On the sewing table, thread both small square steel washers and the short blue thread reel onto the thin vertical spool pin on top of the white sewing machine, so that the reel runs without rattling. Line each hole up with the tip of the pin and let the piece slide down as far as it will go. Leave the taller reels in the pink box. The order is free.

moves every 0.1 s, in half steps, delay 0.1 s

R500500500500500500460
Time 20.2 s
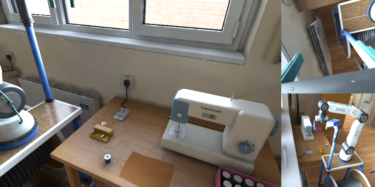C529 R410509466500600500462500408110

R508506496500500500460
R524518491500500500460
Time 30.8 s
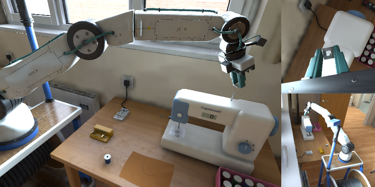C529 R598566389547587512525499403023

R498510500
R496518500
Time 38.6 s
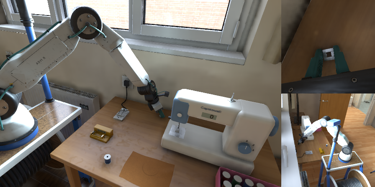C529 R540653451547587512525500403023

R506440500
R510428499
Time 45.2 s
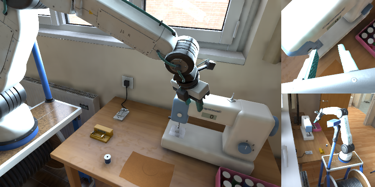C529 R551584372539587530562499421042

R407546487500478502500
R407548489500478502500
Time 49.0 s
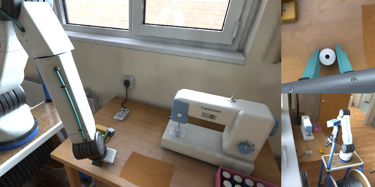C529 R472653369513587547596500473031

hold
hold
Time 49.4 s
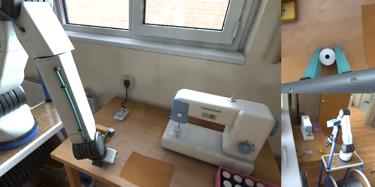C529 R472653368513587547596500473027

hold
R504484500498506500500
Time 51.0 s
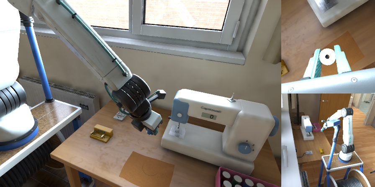C529 R516606365532588536574500433027

R590444505500520500500
R593444509500520500500
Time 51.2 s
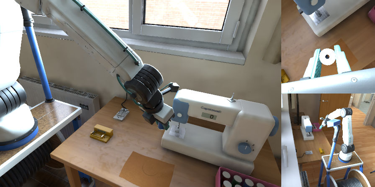C529 R526599365535588533569500428027

R593446511500520498500
R593450515500520498500
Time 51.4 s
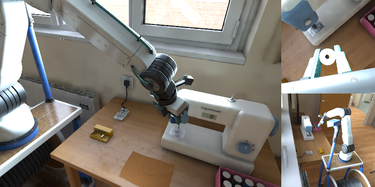C529 R539591366538588530562500421027

R593452519500520500500
R593454523500520500500
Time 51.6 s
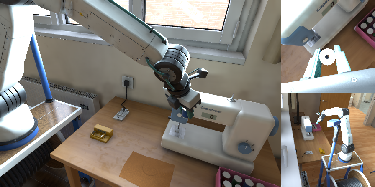C529 R549586368540588527556500417027

R594456527500520498500
R594460531500520498500
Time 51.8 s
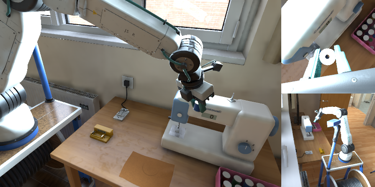C529 R559581371541588523549500413027

R592462535500520498500
R590466539500518498500
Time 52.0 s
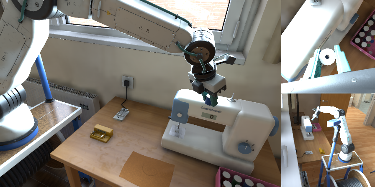C529 R567577373543588521544500410027

R590470543500518498500
R584478544500520498500
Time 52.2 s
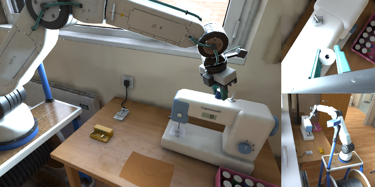C529 R580573379545588517536500407027

R574484544500520498500
R558494537
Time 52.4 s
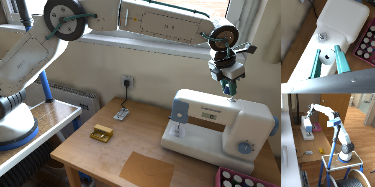C529 R589570384546588513528499404027

R544506530
R527510517
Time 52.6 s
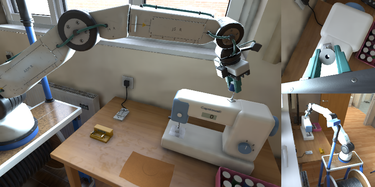C529 R595570387547588512525499403027

R512514509
hold
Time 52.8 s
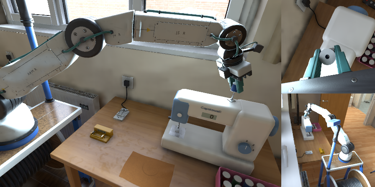C529 R597572389547587512525499403027

hold
hold
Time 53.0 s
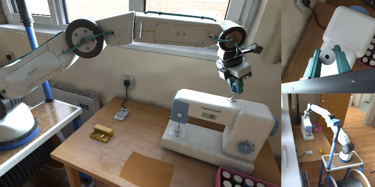C529 R598572389547587512526499403027

R500500500
hold
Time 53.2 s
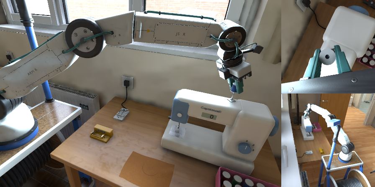C529 R598572389547587512526499403027

R500504500
R502506500
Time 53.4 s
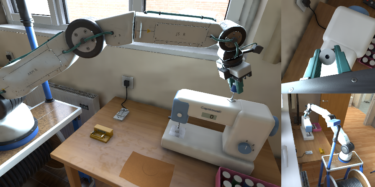C529 R598572389547587512526499403027

R502508500
R500508500
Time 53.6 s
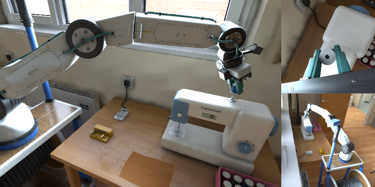C529 R598573389547587512526499403027

R498508500
R500510500
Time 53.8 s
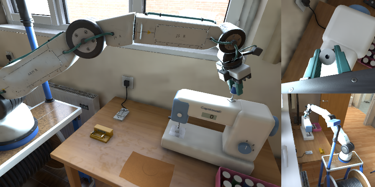C529 R598574389547587512526499403027

R500510500
R500510500
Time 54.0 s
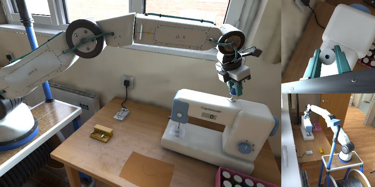C529 R598576389547587512526499403027

R500508500
R500512500
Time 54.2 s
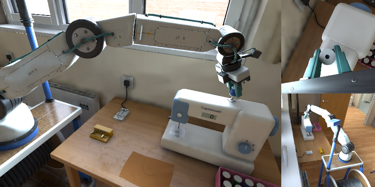C529 R598577389547587512526499403027

R498512500
R498510500
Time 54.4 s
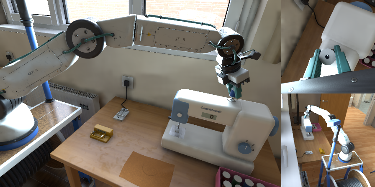C529 R598578389547587512526499403027

R500508500
R500510500
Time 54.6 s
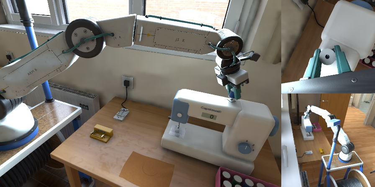C529 R598579389547587512526499403027

R500510500
R500510500
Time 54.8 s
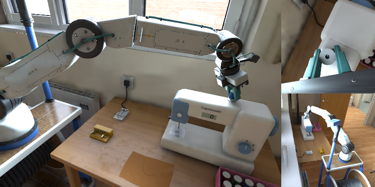C529 R598580389547587512526499403027

R500510500
R500510500
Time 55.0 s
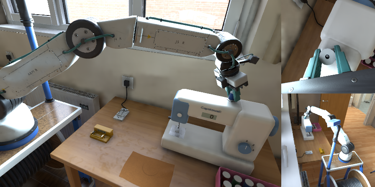C529 R598582389547587512526499403027

hold
hold
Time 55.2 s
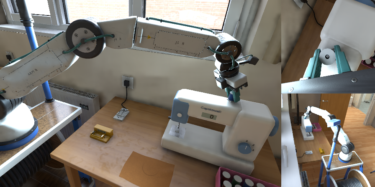C529 R598582389547587512526499403027

hold
R500500500
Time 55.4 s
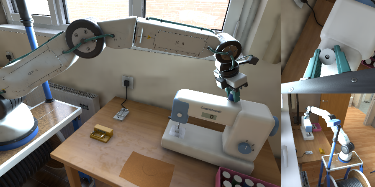C529 R598582389547587512526499403027

hold
hold
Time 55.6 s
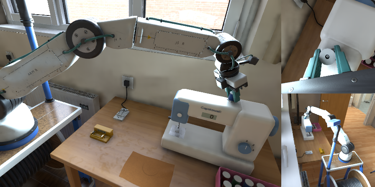C529 R598582389547587512526499403027

hold
R500500500500500500515
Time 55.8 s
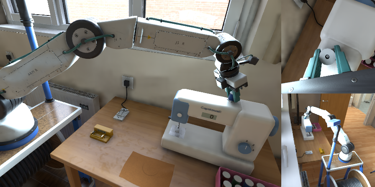C529 R598582389547587512526499403027

hold
hold
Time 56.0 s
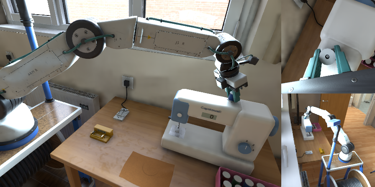C529 R598582389547587512526499403027

hold
hold
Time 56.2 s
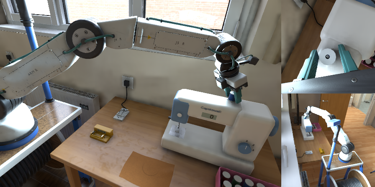C529 R598582389547587512526499403042

hold
R500492500
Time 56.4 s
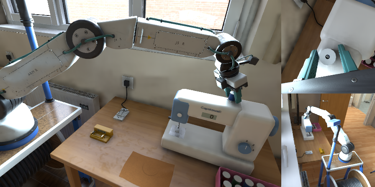C529 R598582389547587512526499403042

R498478500
R498458500500502500540
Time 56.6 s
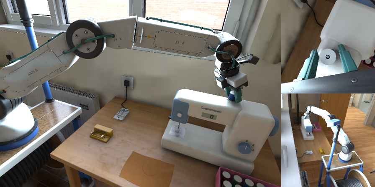C529 R598581389547587512526499403042

R496438498500502500540
R484430497500500500540
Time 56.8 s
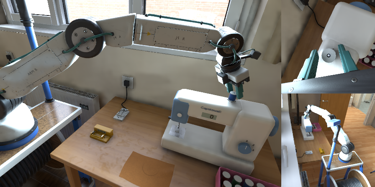C529 R598575389547587511525499403042

R459428490500500500540
R443436485500500500540
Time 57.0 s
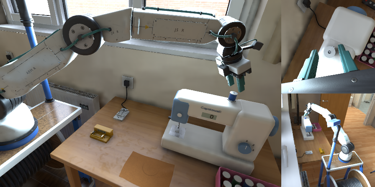C529 R595568389547587511525499403055

R439450483500500500539
R449468487
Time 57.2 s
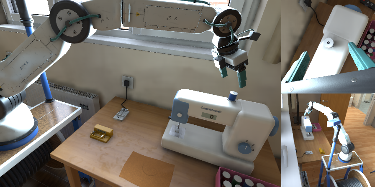C529 R588561387548587511525499403082

R461476490
R476486493500500502500
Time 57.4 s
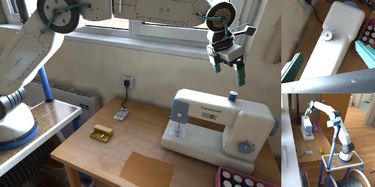C529 R583558386548587512525499403110

R488494497
hold
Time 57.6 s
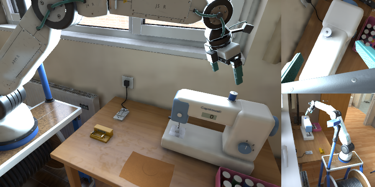C529 R581556385547587512525499403110

hold
hold
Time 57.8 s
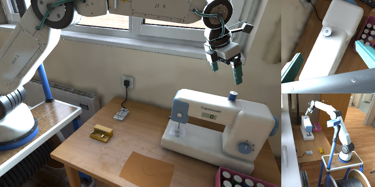C529 R581556385547588512525499403110

hold
hold
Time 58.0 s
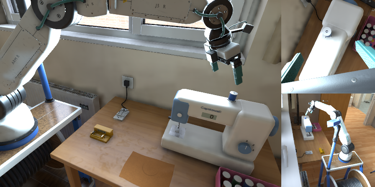C529 R581556385547588512525499403110

hold
hold
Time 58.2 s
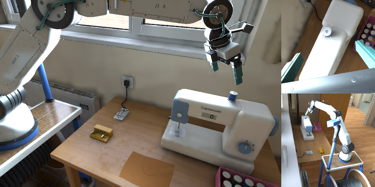C529 R581556385547588512525499403110

hold
hold
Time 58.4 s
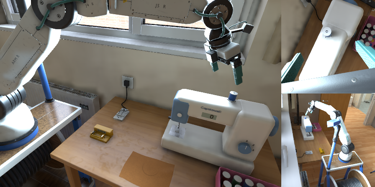C529 R581556385547588512525499403110

hold
hold
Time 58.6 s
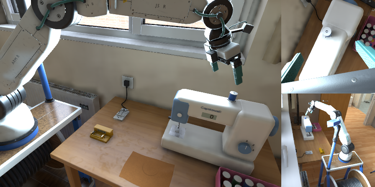C529 R581556385547588512525499403110

hold
hold
